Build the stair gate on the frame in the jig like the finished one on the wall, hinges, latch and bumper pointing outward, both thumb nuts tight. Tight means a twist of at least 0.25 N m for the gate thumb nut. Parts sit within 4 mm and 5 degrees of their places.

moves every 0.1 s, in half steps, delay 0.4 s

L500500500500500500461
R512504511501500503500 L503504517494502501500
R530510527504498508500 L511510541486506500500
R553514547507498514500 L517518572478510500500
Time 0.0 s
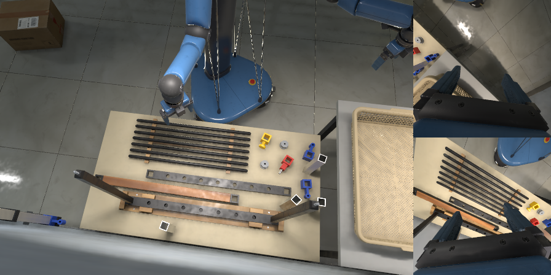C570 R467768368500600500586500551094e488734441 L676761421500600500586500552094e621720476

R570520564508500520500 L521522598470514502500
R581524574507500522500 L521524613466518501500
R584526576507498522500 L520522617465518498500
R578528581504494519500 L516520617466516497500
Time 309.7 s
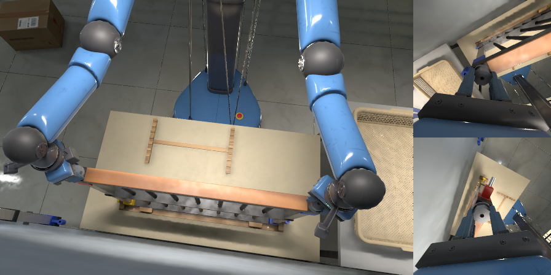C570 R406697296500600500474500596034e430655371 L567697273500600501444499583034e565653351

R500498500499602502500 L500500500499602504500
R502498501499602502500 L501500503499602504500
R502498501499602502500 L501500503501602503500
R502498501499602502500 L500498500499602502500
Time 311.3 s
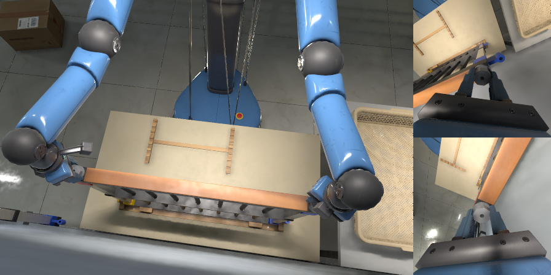C570 R406697296500600501526501403034e430654371 L567697273501600501556500417034e565654351

R504496501500602500500 L502498501501602503500
R506496499500600500500 L502498501502602501500
R506496499500602500500 L502498501502602501500
R506496499500602500500 L501498503502602501500
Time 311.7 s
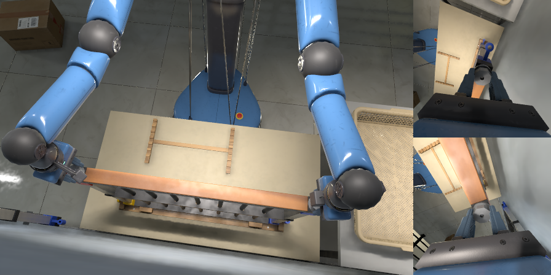C570 R406697296500600501450500414034e430655371 L567697272501600500480500402034e565654351

R504496501500594500500 L501498503501594503500
R504496501500558500500 L501498503502558501500
R503496499500520500500
hold
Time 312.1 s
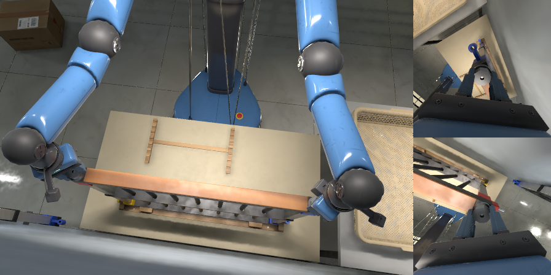C570 R406697296500600501403500474034e430654371 L567697272500600500417500444034e565654351

L501498503502500501500
hold
R504496501500498500512 L502498504502500501512
hold
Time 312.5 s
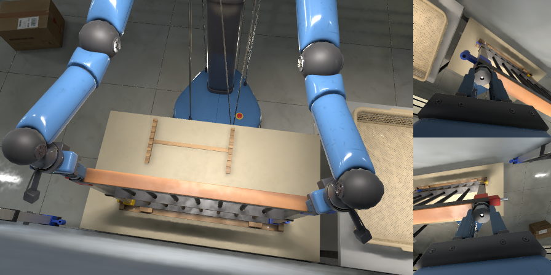C570 R406697296500600501401500510034e430654371 L567697272500600500403500477034e565654351

hold
L501498503
hold
hold
R497500501500486500500 L499500502500486500500
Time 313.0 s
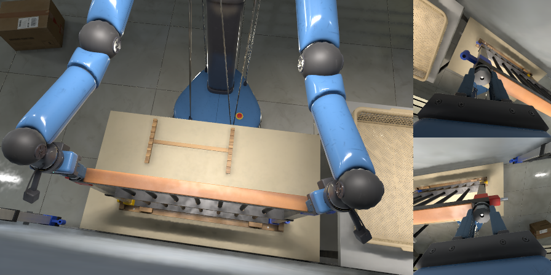C570 R406697296500600501401500510041e430654371 L567697272500600500403500477034e565654351

R497502501500444500500 L499500502500444500500
R499502502498406499500 L500500500500408500500
R502500501498392499500 L500500500498394499500
R502498501500392500500 L502500501498390499500
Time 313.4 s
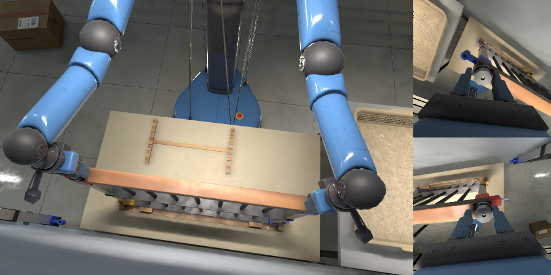C570 R407697296500600501400500508046e430654370 L567697273500600501403500475046e565654351

R502498501500392500500 L502500501500390500500
R500500500500390500500 L502498501500390500500
R499500502500390500500 L500498500500390500500
R499498502500390500500 L499500502500392500500
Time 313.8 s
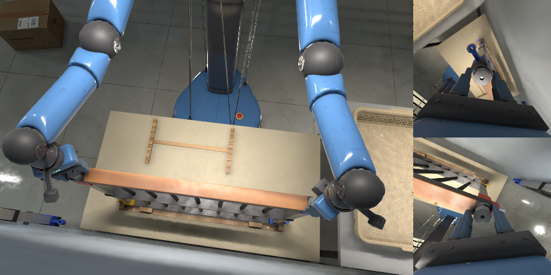C570 R406697296500600500419500442046e430654371 L567697273500600500441500419046e565655351

R499498502500390500500 L499498502498392499500
R500498500500390500500 L500498500498390499500
R502500501501392498500 L502500501500390500500
R502500501501392498500 L502500501500390500500
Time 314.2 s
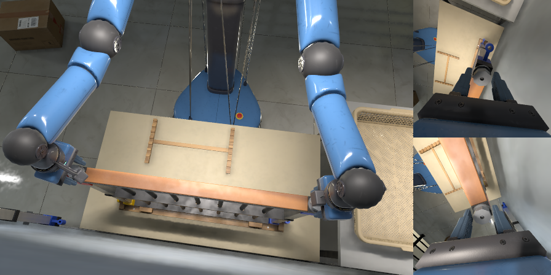C570 R407697296500600501489501401046e430654371 L567697272500600500522500402046e565654351

R500498500498390499500 L500498500500390500500
R499500502498390499500 L499498502500390500500
R499500502500392500500 L499498502500392500500
R500498500500390500500 L499500502498392499500
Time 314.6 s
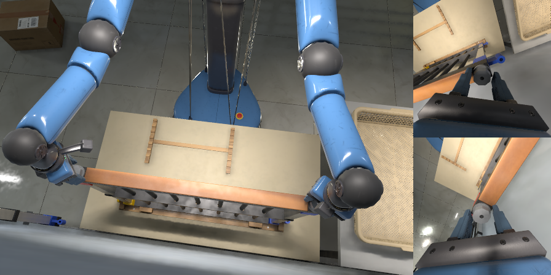C570 R407697296500600501567501426046e430653370 L567697273501600500588499452046e565654351

R502498501500390500500 L502498501498390499500
R501500503500390500500 L502500501499390502500
R502500501500390500500 L500498500499390502500
R500498500500390500500 L500500500500390500500
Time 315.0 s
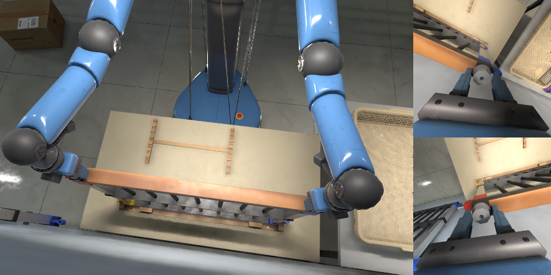C570 R406697296500600501600500501046e430653370 L567697273501600501594499533046e565654351

R500498500498392499500 L500500500500390500500
R500500500498392499500 L501500503500390500500
R499500502500390500500 L501498503500392500500
R499498502500390500500 L499498502498392499500
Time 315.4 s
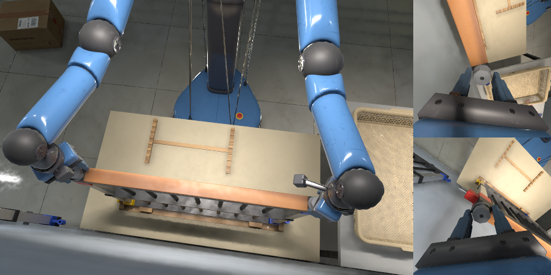C570 R407697296500600501565499576046e430654370 L567697273501600501537499593046e565653351

R500498500500390500500 L500500500498390499500
R500498500500404500491 L500500500500404500491
R502498501498446499500 L500498500500446500500
hold
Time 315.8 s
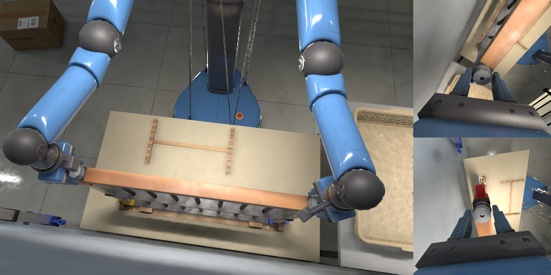C570 R406697296500600501476499597046e430654371 L567697273500600501446500584046e565654351

L499500502500500500491
R500500500500500500491
L500498500500500500491
hold
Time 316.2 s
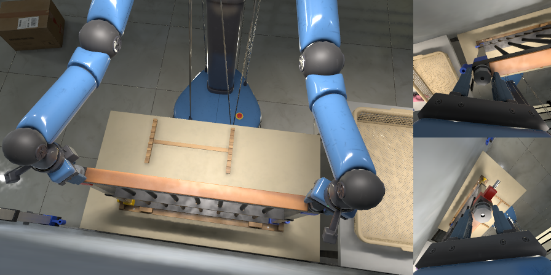C570 R407697296500600500436500577042e430655371 L567697273500600501415500552037e565653351

hold
R501500498500500500491
hold
hold
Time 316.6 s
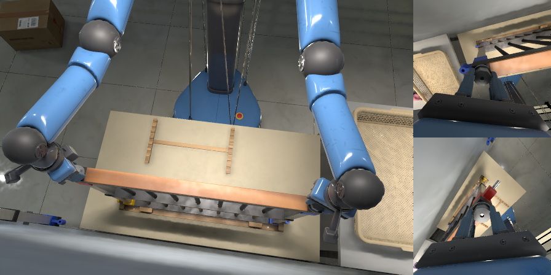C570 R406697296500600500436500577034e430654371 L567697273500600501415500552034e565653351

R502500501500544500500 L501498503500544500500
R502500501500588500500 L501498503500588500500
R501500498500602500500 L500498500500600500500
R501500498500602500500 L500498500502602501500
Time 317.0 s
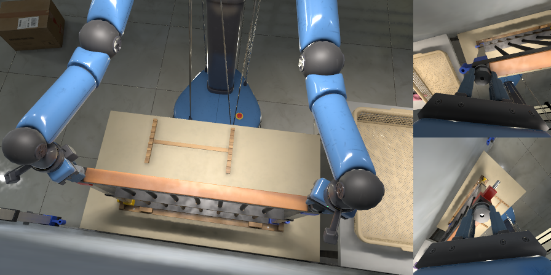C570 R406697296500600501436500577034e430654371 L567697272500600501415500552034e565653351

R502500501500604500500 L499498502501602503500
R502500501500604500500 L501498503501602503500
R502500501502602501500 L502498501502602501500
R502500501502602501500 L502498501502602501500
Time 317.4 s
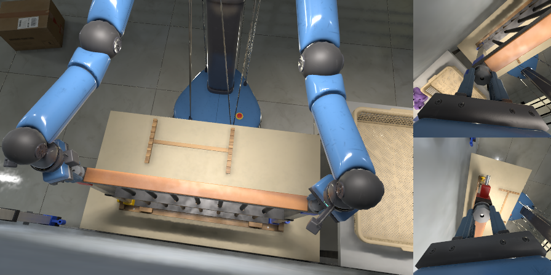C570 R406697296500600500493500600034e430654371 L567697272500600501462500592034e565653351

R502498501500602500500 L501498503502602501500
R502498501501602498500 L501498503502602501500
R502498501501602498500 L499498502502600501500
R503498502501602498500 L501498503503602502500
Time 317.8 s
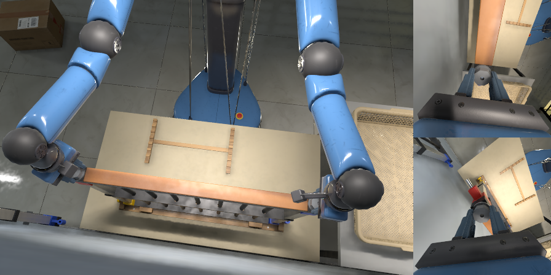C570 R406697296500600500573500568034e430655371 L567697272501600500547500588034e565654351

R503498502501602498500 L501498503503602502500
R503498502501602498500 L501498503502602501500
R503498502501602498500 L501498503502602501500
R503498502501602498500 L501498503502602501500
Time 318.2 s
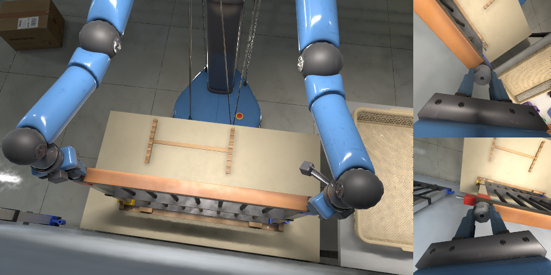C570 R406697296500600500600500506034e430655371 L567697272500600500592500539034e565654351

R504498501501600498500 L501498503502602501500
R504498501501602498500 L501498503502602501500
R506498502501602498500 L501498503502602501500
R504498501498602499500 L501498503502602501500
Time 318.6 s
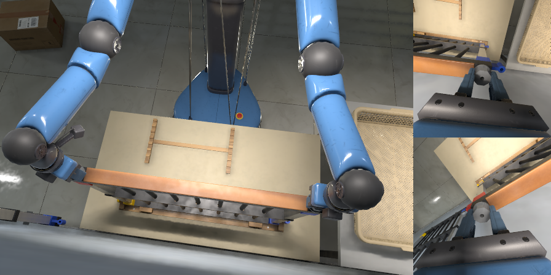C570 R406697296500600500575500434034e430655371 L567697272500600500592500462034e565654351

R504498501498602499500 L501498503502602501500
R506498499498602499500 L502498501502602501500
R506498499498600499500 L502496501502602501500
R506498499498600499500 L502496501502602501500
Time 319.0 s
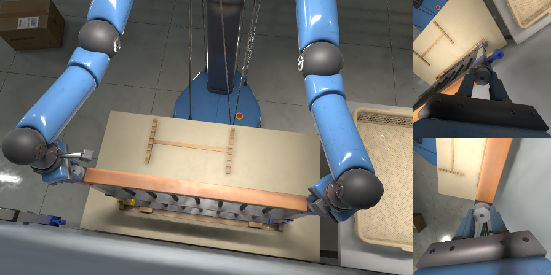C570 R406697296500600500506500400034e430655371 L567698272501600500538500408034e565654351

R506498499500602500500 L502496501502602501500
R506498499500602500500 L501496503502602501500
R504498501500602500500 L501496503502602501500
R504498501500594500500 L501496503502594501500
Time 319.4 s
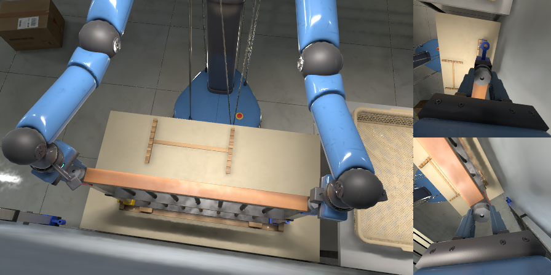C570 R406698296500600501434500425034e430655371 L567698272500600500462500408034e565654351

R504498501500558500500 L501496503503558499500
R504498501500520500500 L502496504503520499500
hold
hold
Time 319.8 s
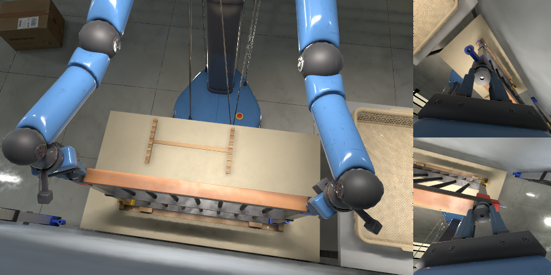C570 R406698296500600501400500493034e430654371 L567698272500600500408500461034e565654351

hold
hold
hold
L501494506
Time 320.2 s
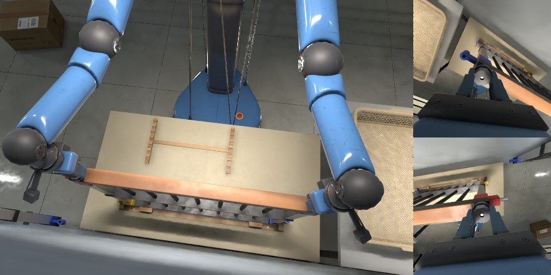C570 R406698296500600501401500511034e430655371 L567698272500600500403500477034e565654351

hold
hold
hold
R501498503500500500500
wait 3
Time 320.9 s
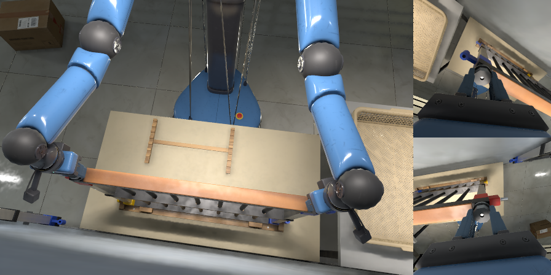C570 R406698296500600501401500511034e430655371 L567698272500600500403500477034e565654351

R501498503500500500500
hold
hold
hold
R501498503500500500512 L502494504500500500512
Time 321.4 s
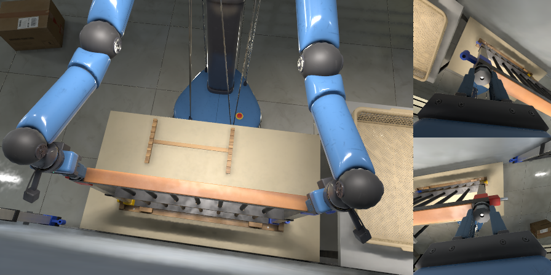C570 R406698296500600501401500511034e430655371 L567698273500600500403500477034e565655351

hold
hold
hold
hold
hold
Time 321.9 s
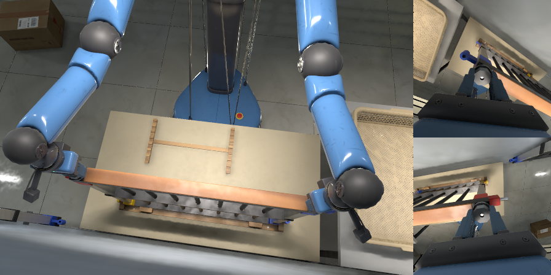C570 R406698296500600501401500511034e430655371 L567698273500600500403500477034e565655351

R500498500500488500500 L499500502502490501500
R502500497500448500500 L499500502502450501500
R503500495498412499500 L500500500500412500500
R501500498498396499500 L500500500500396500500
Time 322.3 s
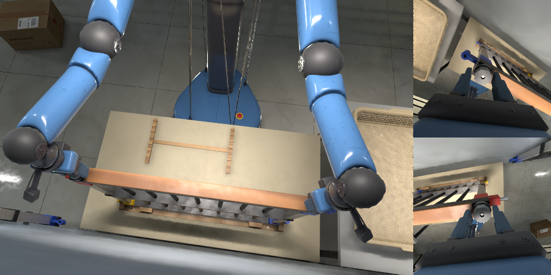C570 R406697297500600501401500511046e430655371 L567697273500600500403500477046e565655351

R500498500500392500500 L499500502500392500500
R501498503500390500500 L501500503500392500500
R501498503500390500500 L499498502500392500500
R499500502500392500500 L500498500500390500500
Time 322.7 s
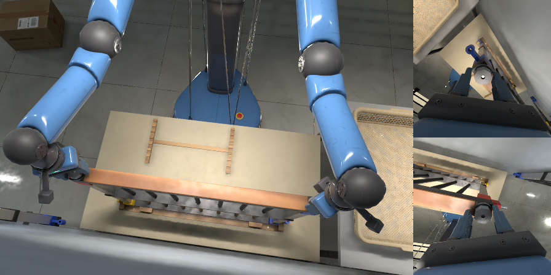C570 R407698296500600500411500455046e430655371 L567697273499600500430500428046e566654351

R500498500501392498500 L500500500500390500500
R500498500501390498500 L500500500500392500500
R500498500500390500500 L500500500500392500500
R502500501500390500500 L502498501500390500500
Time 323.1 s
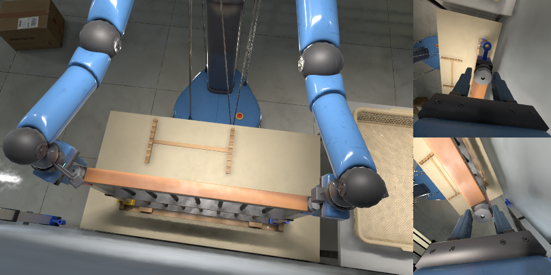C570 R406697296500600500474500403046e430655371 L567697273499600500507500400046e565655351

R502500501500390500500 L501498503500390500500
R499498502500392500500 L501500503500390500500
R499498502501392498500 L499500502500390500500
R500500500501390498500 L500498500500390500500
